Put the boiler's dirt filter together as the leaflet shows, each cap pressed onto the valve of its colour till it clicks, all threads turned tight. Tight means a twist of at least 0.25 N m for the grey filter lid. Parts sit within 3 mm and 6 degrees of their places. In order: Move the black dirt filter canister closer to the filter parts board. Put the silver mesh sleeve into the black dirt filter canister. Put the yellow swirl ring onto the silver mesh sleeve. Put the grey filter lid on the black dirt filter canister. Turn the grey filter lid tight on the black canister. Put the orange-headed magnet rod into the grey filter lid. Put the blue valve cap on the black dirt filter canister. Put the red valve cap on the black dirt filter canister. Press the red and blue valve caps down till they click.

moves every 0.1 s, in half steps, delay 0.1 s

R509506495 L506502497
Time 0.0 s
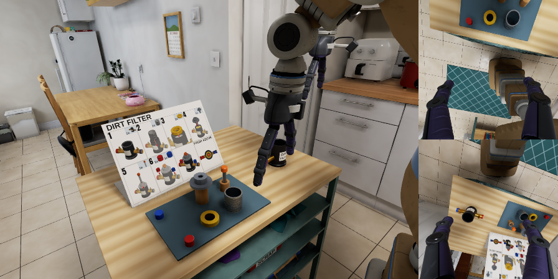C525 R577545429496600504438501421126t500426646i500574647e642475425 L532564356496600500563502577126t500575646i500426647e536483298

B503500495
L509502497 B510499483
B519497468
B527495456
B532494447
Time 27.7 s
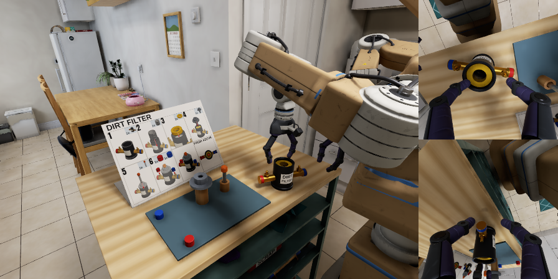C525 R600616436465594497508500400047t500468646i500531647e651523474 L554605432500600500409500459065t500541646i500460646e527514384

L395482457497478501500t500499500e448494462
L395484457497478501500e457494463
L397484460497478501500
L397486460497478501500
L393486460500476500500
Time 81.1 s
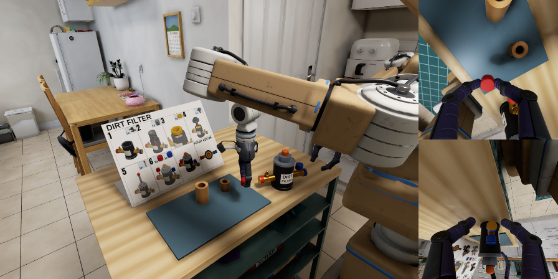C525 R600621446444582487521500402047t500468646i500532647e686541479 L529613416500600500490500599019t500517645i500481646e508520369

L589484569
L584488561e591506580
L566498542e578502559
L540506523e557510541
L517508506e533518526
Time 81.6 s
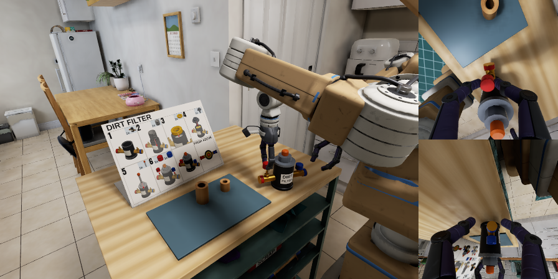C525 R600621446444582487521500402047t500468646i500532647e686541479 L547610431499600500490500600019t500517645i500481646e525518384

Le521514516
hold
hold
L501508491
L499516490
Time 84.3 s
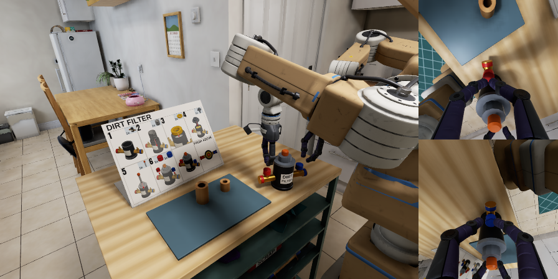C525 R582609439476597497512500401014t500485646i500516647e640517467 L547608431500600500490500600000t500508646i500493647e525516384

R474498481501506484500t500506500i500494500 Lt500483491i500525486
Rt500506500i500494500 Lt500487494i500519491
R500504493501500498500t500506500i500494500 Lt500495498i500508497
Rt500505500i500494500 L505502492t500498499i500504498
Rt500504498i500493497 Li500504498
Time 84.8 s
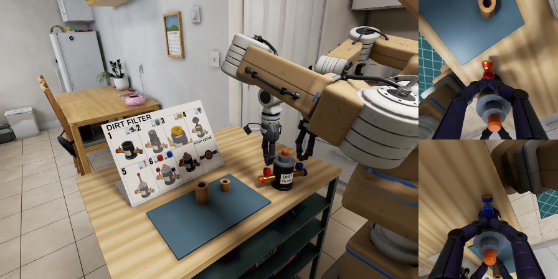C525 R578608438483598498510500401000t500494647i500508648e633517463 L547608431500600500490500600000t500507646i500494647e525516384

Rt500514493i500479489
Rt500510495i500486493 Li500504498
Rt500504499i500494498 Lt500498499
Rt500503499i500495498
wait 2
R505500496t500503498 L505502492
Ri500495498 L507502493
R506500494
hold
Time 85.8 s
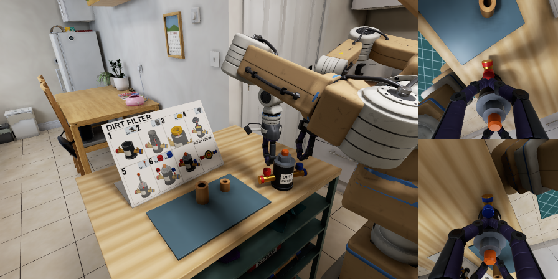C525 R579608438483598498510500401000t500494646i500507647e634517463 L547608431500600500490500600000t500507646i500494646e525516384

Lt500498498
hold
R503508495 L504508493i500503498
R505518496i500496498 L504520493498498499500
R505526496t500503499 L503528492
R505526496 L503528492
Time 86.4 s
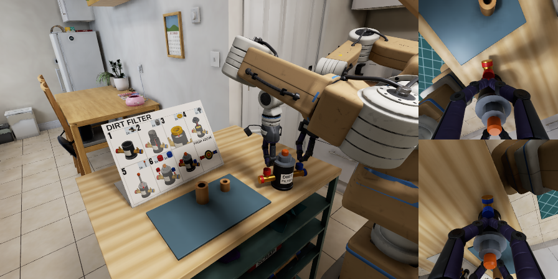C525 R579611438483598498510500401000t500494646i500507647e633519463 L547611431500600500489500599000t500508645i500494646e525518385

R503522495t500502498 L504522490
R504516493 L504516490
R504518493t500513493i500480490 L503516492t500493497i500511495
R503522495t500524485i500466477 L503520492t500481491i500526485
R505522496t500529481i500460469 L503522492t500472482i500539471
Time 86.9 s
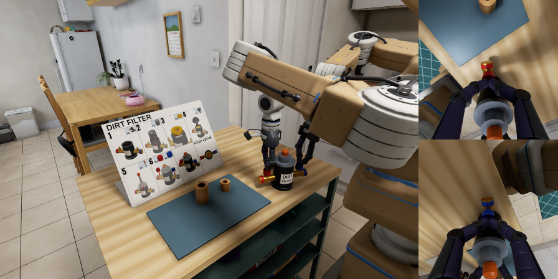C525 R579613438482598499510501401000t500495644i500505645e633521463 L547613432500600501489499599000t500506644i500495645e525520385

Ri500461470 Lt500472482i500539470
Ri500461471
Lt500501503i500499503
Rt500499502i500500502 Li500500503
R505520496i500499502 L503520488t500500502
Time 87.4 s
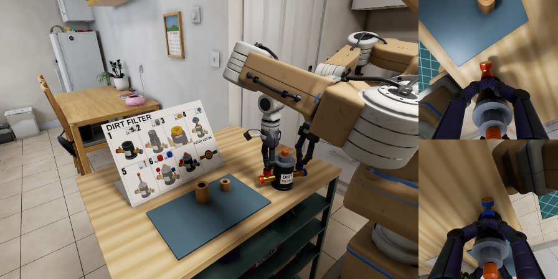C525 R579614438482598499510501401000t500495644i500505644e633521463 L547613432500600501489499599000t500506645i500495645e525520385

R505522496 L505524489t500497499i500507498
R505526496t500502499i500494498 L505528489t500485492i500523487
R505528496t500513493i500478488 L505530489t500475484i500536474
R505528496t500523486i500465476 L505532489t500473482i500539470
Rt500525484i500462472 Li500539471
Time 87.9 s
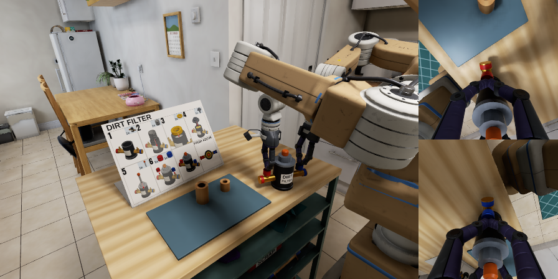C525 R579614438482598499510501401000t500495643i500506644e633521463 L547614432500600501489499599000t500505644i500495644e525520385

Ri500462473
Rt500524485 Lt500474484
hold
R510516495t500520488i500467478 L500524486t500478487i500534477
R517496496t500502498i500489494 L491516485t500497497i500512493
R531466501t500479503i500517502 L472500480t500520502i500483501
R542430501t500472503i500528503 L448482477t500525503i500471503
R546418499e545446512 L439462473t500526503
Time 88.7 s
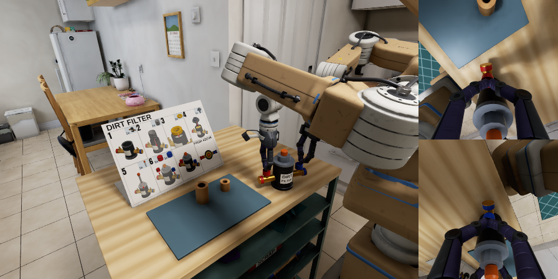C525 R582609439482598498510500401010t500484645i500511644e638516466 L543613431500600500489500599009t500515644i500490644e522519382

R540432497e538456508 L437454472t500513501
R525460495e522484507 L447464476
R513484494 L461478482
L477488488
hold
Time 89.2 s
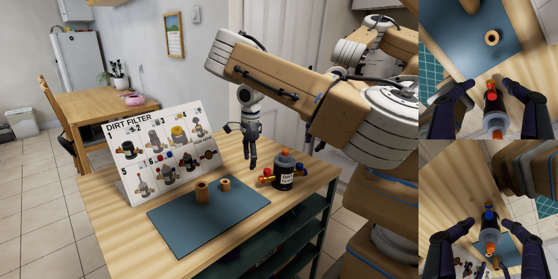C525 R589597440482598499510500401049t500467646i500533647e644508466 L528604427500600500489500599050t500534646i500467647e515513374

L504502490
hold
hold
R502502494
hold
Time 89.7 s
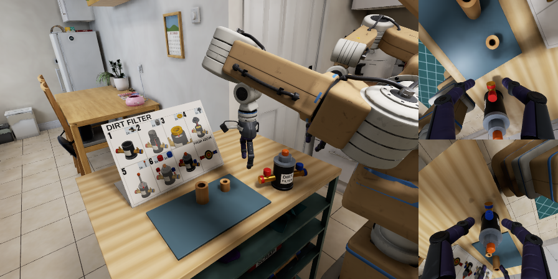C525 R589597440483598499510500401050t500467646i500533647e644508466 L528603427500600500489500599050t500534646i500467647e515513374

hold
hold
hold
hold
hold
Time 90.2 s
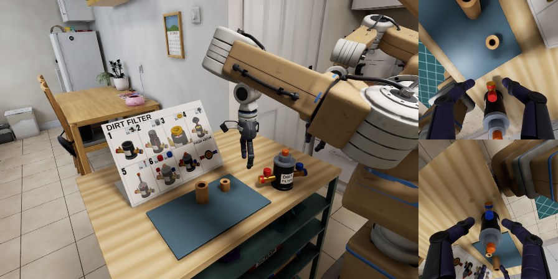C525 R589597440483598498510500401050t500467646i500533647e644508466 L528603427500600500489500599050t500534646i500467647e515513374

done
